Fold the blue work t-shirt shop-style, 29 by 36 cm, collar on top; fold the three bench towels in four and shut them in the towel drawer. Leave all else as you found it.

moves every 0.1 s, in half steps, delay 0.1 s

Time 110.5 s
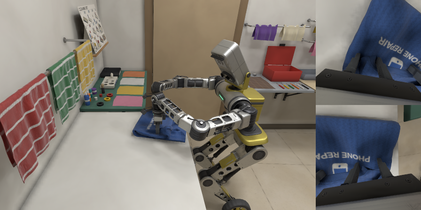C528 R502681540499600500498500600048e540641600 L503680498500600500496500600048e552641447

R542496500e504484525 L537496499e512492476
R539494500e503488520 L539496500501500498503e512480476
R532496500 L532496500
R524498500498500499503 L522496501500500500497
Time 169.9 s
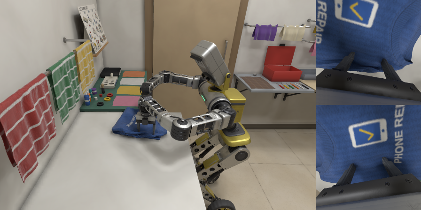C528 R484683541500600500401500516079e514635607 L486683496500600500599500484079e528634438

B504500500
B504500500
B504500500
B505500500
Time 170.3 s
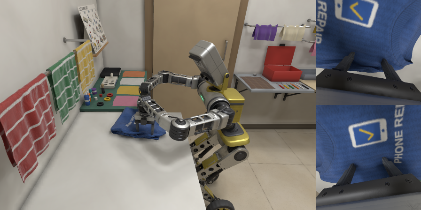C528 R482683541500600499401500516079e512635607 L484683496500600500599500484079e526634438

B505500500
B505500500
B505500500
B505500500
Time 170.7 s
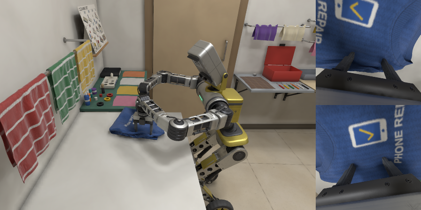C528 R481683541500600499401500516079e510635607 L482683496500600500599500484079e524634438

B506500500
B506500500
B505500500
B505500500
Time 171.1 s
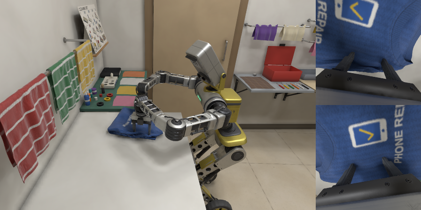C528 R478683541500600499401500516079e507635606 L479683496500600500599500484079e521634437

B505500500
B505500500
B505500500
B505500500
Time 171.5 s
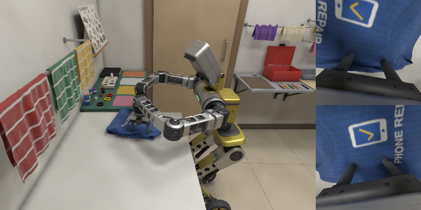C528 R476683541500600499401500516079e505635606 L477683496500600500599500484079e519634437

B505500500
B505500500
B504500500
B504500500
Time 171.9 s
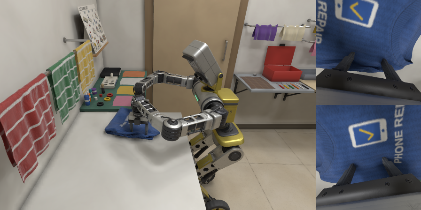C528 R474683540500600499401500516079e503635606 L475683496500600500599500484079e517634437

B503500500
B503500500
B503500500
hold
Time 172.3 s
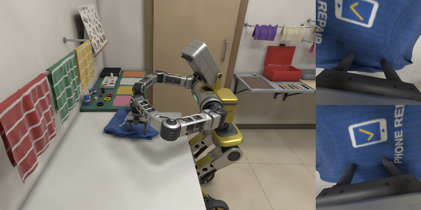C528 R472683540500600499401500516079e502635606 L474683496500600500599500484079e516634437

B502500500
hold
hold
B501500500
